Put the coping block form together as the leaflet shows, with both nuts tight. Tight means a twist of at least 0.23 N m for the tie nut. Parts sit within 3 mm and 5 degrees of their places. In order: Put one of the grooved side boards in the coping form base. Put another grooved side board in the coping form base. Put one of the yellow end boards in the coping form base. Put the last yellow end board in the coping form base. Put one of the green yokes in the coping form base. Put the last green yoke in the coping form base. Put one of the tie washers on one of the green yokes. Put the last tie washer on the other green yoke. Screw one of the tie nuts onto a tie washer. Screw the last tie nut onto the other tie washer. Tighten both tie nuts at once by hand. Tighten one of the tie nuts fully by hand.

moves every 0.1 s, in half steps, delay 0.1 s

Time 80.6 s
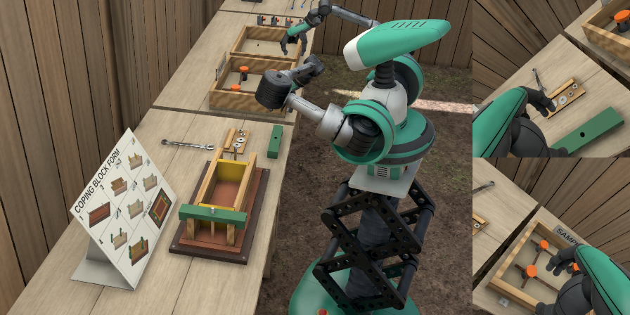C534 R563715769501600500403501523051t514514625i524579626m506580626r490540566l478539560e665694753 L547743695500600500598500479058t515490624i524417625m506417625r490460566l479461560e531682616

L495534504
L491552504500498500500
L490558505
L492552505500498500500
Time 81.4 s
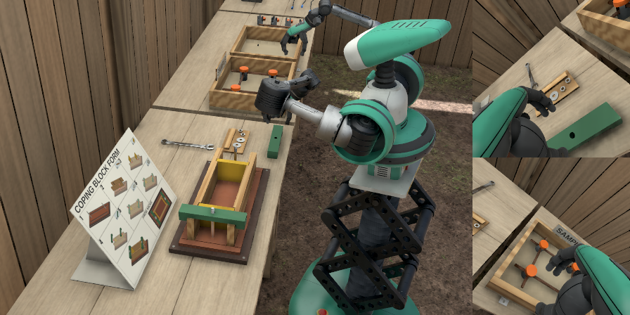C534 R563715769500600500403500523051t514514625i524579626m506580626r490540566l478539560e665694753 L545758697500600500598500480058t515490624i524417625m506417625r490460566l479461560e531690618

hold
L500514500e502498504
L498532499502498501500
L498546499
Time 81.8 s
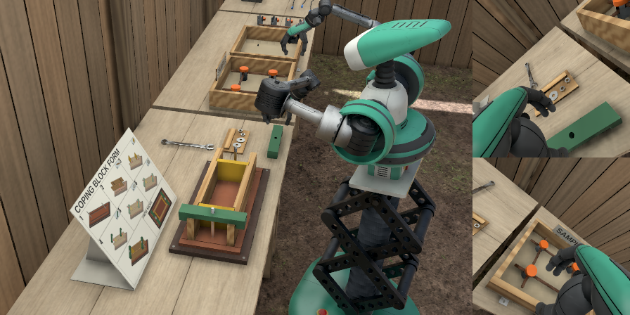C534 R563715769500600500403500523051t514514625i524579626m506580626r490540566l478539560e665694753 L545759697500600500598500480058t515490624i524417625m506417625r490460566l479461560e531690619

L498556499500498500500
L498554499
L498546499
L500534500
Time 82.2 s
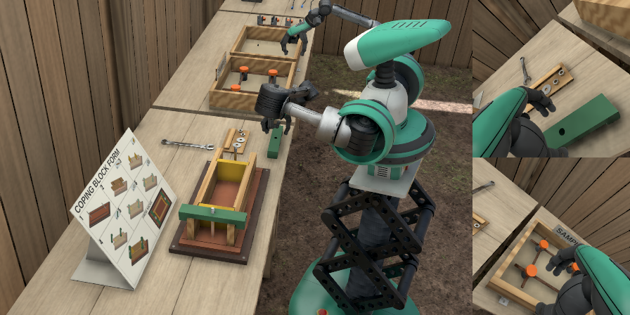C534 R563715769500600500403501523051t514514625i524579626m506580626r490540566l478539560e665694753 L545770697500600500598500482058t515490624i524417625m506417625r490460566l479461560e531696621

L500522500
L500510500
hold
L500500500
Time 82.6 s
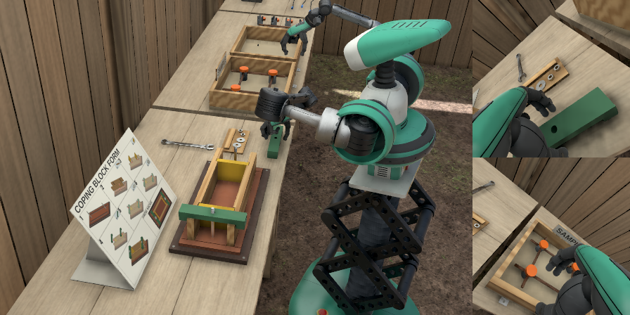C534 R563715769500600500403500523051t514514625i524579626m506580626r490540566l478539560e665694753 L545776697500600500598500482058t515490624i524417625m506417625r490460566l479461560e531699621

hold
Lt500497500i500503500m500503500
Lt500494500i500505500m500505500
Li500505500
Lt500495500i500505500m501505500
Lt500496500i500505500m501505500
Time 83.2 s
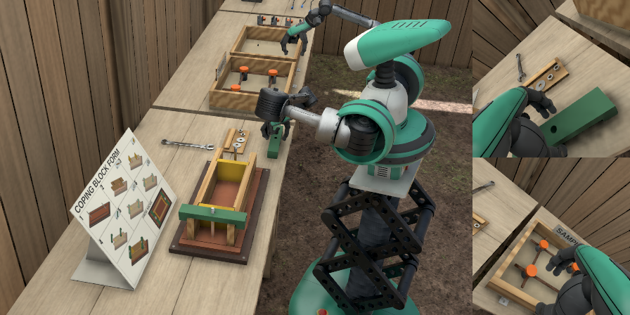C534 R563715769500600500403500523051t514514625i524579626m506580626r490540566l478539560e665694753 L545776697500600500598500482048t515485624i524422625m506421625r490460566l479461560e531699622

Lt500496500i500505500m500505500
Lt500496500i500505500m500505500
Lt500496500i500505500m500505500
Lt500496500i500505500m500505500
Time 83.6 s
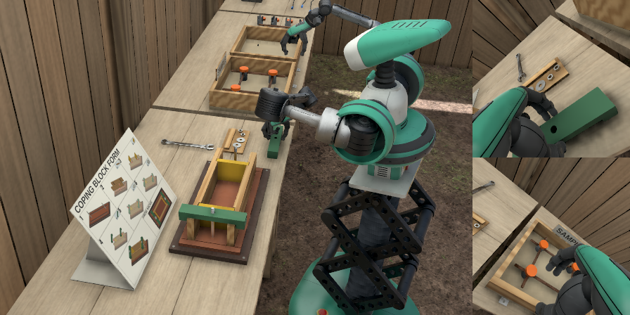C534 R563715769500600500403500523051t514514625i524579626m506580626r490540566l478539560e665694753 L545776697500600500598500482039t515481624i524427625m506427625r490460566l479461560e531699621

Li500501500m500502500
Lt501488498i499504499m500504498r500500498l500500498
Lt501480495i499508498m499508497r500500497
Lt502478494i499510497m499509496l501500497
Lt502478494i499512497m499511496r500500497l501500497
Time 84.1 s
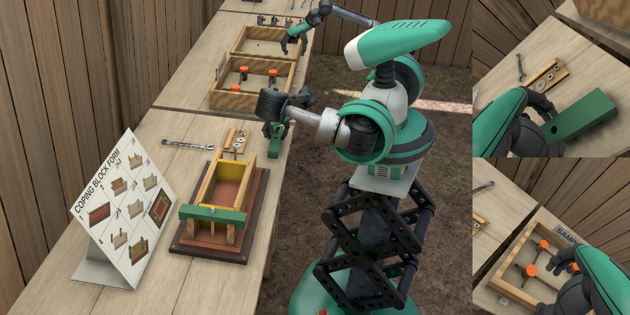C534 R563715769500600500403500523051t514514625i524579626m506580626r490540566l478539560e665694753 L545776697500600500598500482035t515478624i524429625m506429625r490460564l479461557e531699621

Lr500500497
Lm500511497l500500498
L500496500r500500497l500500498
L501486498e502486501
L499472497t501478495r500499497l500499498
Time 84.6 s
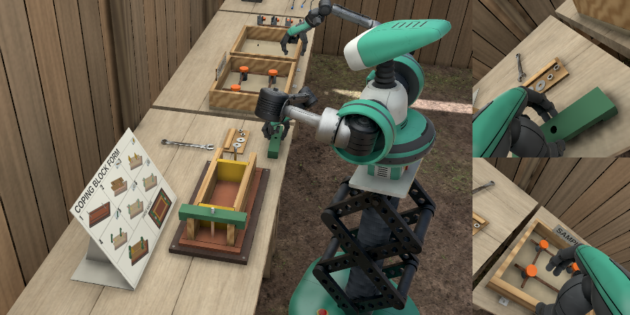C534 R563715769500600500403500523051t514514625i524579626m506580626r490540566l478539560e665694753 L545776697500600500598500482035t515479624i524429625m506429625r490460561l479461555e531699621

L492460486500510500500
L481450470500522500500
L465442449500538500500r500499498l500499498
L452436432498554499500e467452368
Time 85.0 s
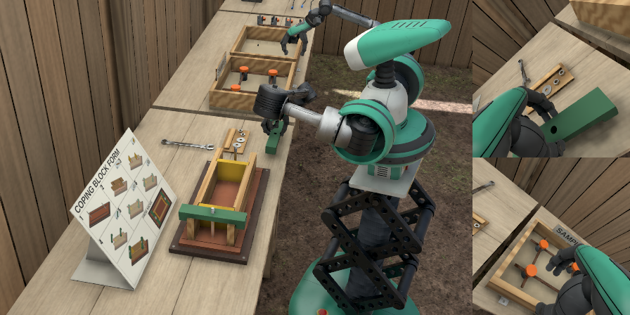C534 R563715769500600500403500523051t514514625i524579626m506580626r490540566l478539560e665694753 L543768694500600500597500474035t515479624i524429625m506429625r490459558l479460553e528693615

L445434418498564499500e475460336
L441436411498568499500r499499499l500499499e494472319
L440440410498568499500
L440438413499568497500
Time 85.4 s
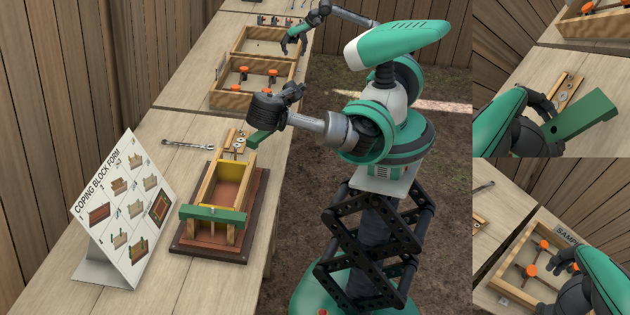C534 R563715769500600500403500523051t514514625i524579626m506580626r490540566l478539560e666693753 L530752675499600500571500430035t515479624i524429625m506429625r490458556l478458551e525684573

L445450413498568496500
L445448418498566499500
L443452419498564499500
L443456419499564497500
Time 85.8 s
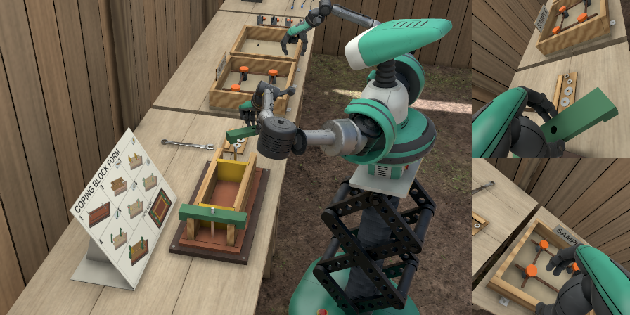C534 R563715769500600500403500523051t514514625i524579626m506580626r490540566l478539560e666693753 L518741657499600500530500405035t515479624i524429625m506429625r490458556l478458551e533689547

L446462423499564497500
L452474429498560499500
L462492442498548499500
L477514468499528497500
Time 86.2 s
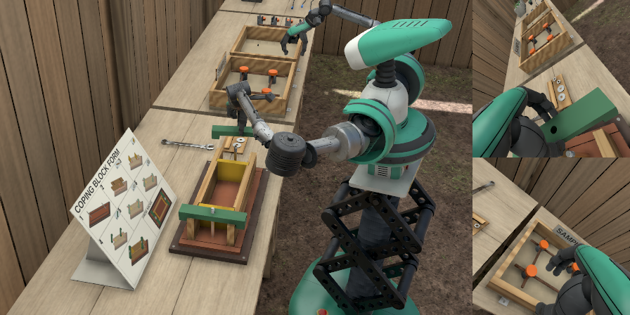C534 R563715769500600500403500523051t514514625i524579626m506580626r490540566l478539560e666693753 L506734641499600501487501401035t515479624i524429625m506429625r490458556l478458551e536693542

L491524488
L499516497498502499500
hold
hold
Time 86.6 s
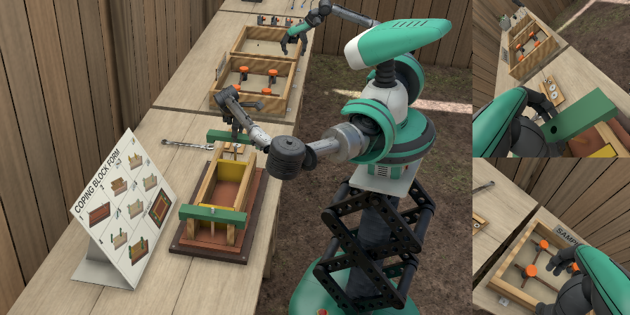C534 R563715769500600500403501523051t514514625i524579626m506580626r490540566l478539560e666693753 L504738638500600501479500402035t515479624i524429625m506429625r490458556l478458551e536695542

hold
L501512498499496502500
L501524498498494503500
L501526498498494503500
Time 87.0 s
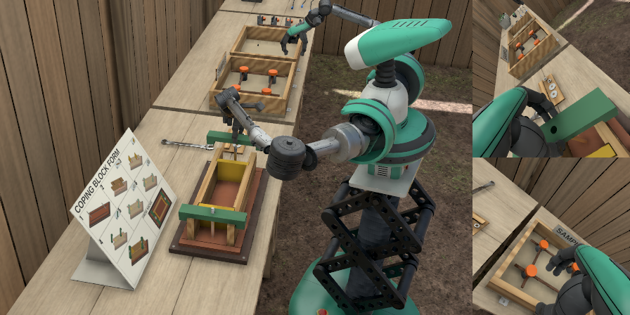C534 R563715769500600500403501523051t514514625i524579626m506580626r490540566l478539560e666693753 L505741638499600500481499402035t515479624i524429625m506429625r490458556l478458551e536695541

L501522498
L501518498e501498498
L498514499
L500506500
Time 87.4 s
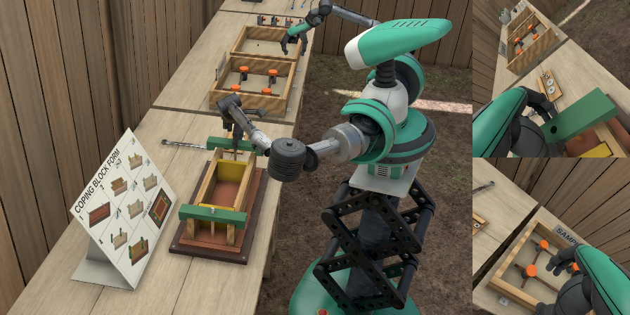C534 R563715769500600500403500523051t514514625i524579626m506580626r490540566l478539560e666693753 L505745638498600499483499402035t515479624i524429625m506429625r490458556l478458551e536696541

hold
L500500500
hold
L500500500t503478494r500499500
L500508500
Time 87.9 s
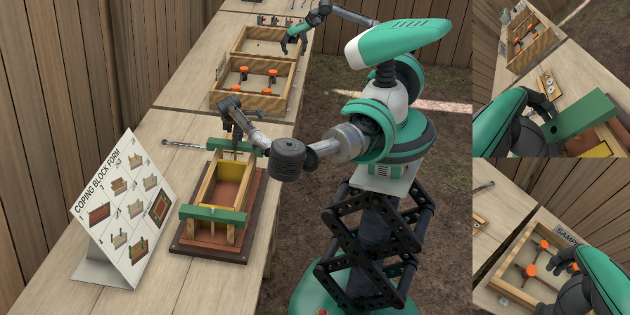C534 R563715769500600500403501523051t514514625i524579626m506580626r490540566l478539560e666693753 L504745638498600499483499402035t515479624i524429625m506429625r490458556l478458551e536696541

L500516500
L500520500
L500522500
L501522498
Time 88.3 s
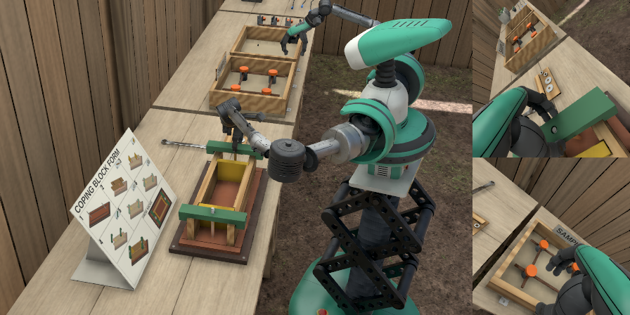C534 R563715769500600500403500523051t514514625i524579626m506580626r490540566l478539560e666693753 L504749638498600499483499402035t516479624i524429625m506429625r490457556l478458551e536697541

L500518500
L500510500
hold
hold
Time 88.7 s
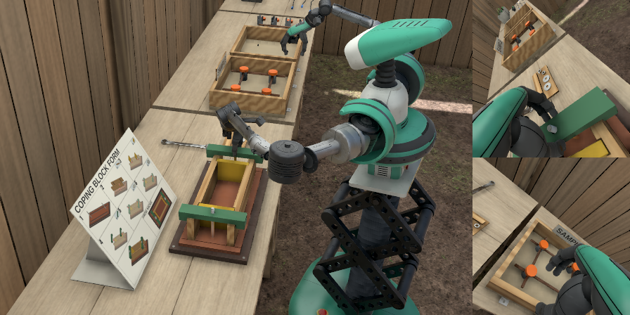C534 R563715769500600500403500523051t514514625i524579626m506580626r490540566l478539560e666693753 L504752638498600499483499402035t516479624i524429625m506429625r490457556l478458551e536698541

Lt500489498i499506499m500505499
Lt501500500i500501500m500501500
Lt500501500i500499500m500499500
Lt500501500i500498500m500498500
Lt500501500i500497500m500497500
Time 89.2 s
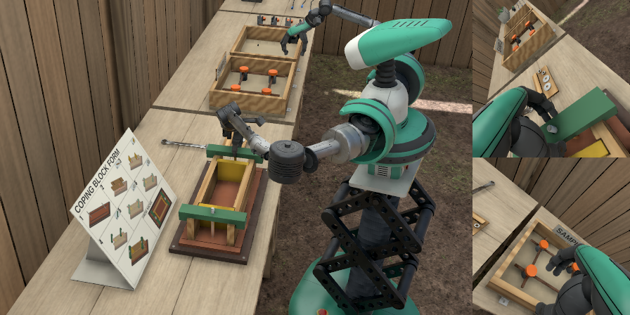C534 R563715769500600500403500523051t514514625i524579626m506580626r490540566l478539560e666693753 L504752638498600499483499402040t516482625i524427625m506427625r490457556l478458551e536698541

Lt500502500i500497500m500497500
Lt500506500i500494500m500494500r500501502l500501503
Lt499504500r500502506
Lm500496500r500501505l501502506
Ll501501503
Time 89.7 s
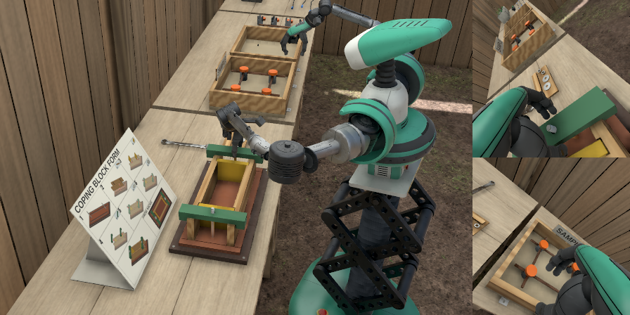C534 R563715769500600500403500523051t514514625i524579626m506580626r490540566l478539560e666693753 L504752638498600499483499402049t516486625i524422625m506422625r490459560l478459553e536698541

L500490500r500500502
L500476500r500500502l500500502
L500460500
L502446501r500500502
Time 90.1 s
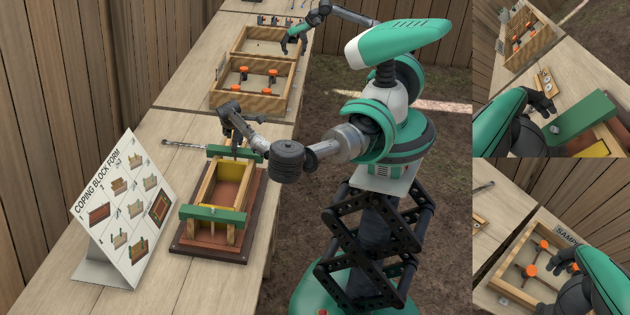C534 R563715769500600500403500523051t514514625i524579626m506580626r490540566l478539560e666693753 L504749638498600499483499402050t515486625i524421625m506421625r490459563l478460557e536697541

L503446499r500500502l500500502
L501460498
L500474500l501500501
Lr500501501l501501501
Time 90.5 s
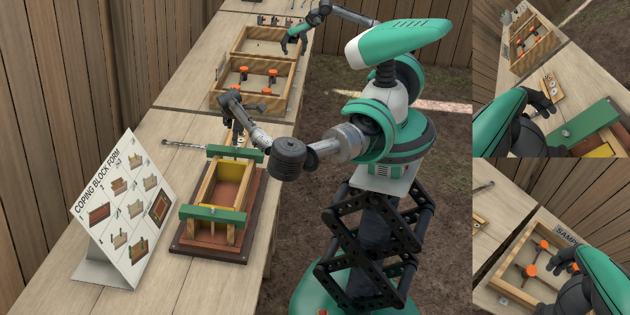C534 R563715769500600500403500523051t514514625i524579626m506580626r490540566l478539560e666693753 L504739638498600499483499402050t515486625i524421625m506421625r490459565l478460559e536695541

L500498500
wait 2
Li500498501m500501500
Lt500506501i498492502m499511495
Lt500515501i495483501m498526480
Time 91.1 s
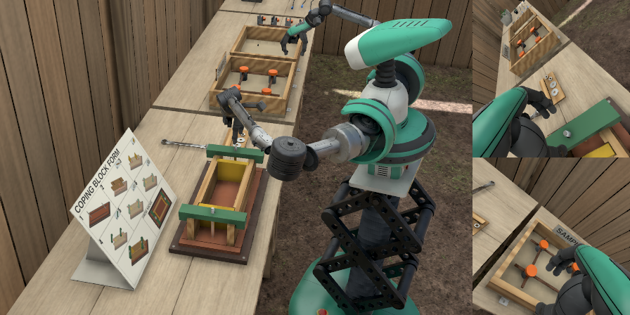C534 R563715769500600500403500523051t514514625i524579626m506580626r490540566l478539560e666693753 L504739638498600499483499402051t515487625i524418626m506423625r490460566l479461560e536695541

Lt500522499i494479498m499532461
Lt500520498i494482497m501523457
Li496489497m501510470
hold
